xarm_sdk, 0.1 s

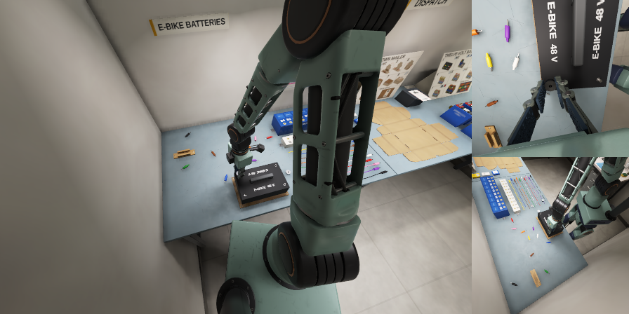R 343 165 101, 0 1 -100, -85 -53 0, 23. Base. Camera -9 143 752, 56 6 -83, 10 -99 0
arm.set_servo_cartesian([343.2, 165.3, 101.4, -179.8, 0.4, -57.9])
arm.set_gripper_position(139)
base.move(0.0, 0.0, 0.0)

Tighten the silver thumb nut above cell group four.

arm.set_servo_cartesian([343.3, 165.2, 101.6, -179.8, 0.4, -57.8])
arm.set_gripper_position(94)
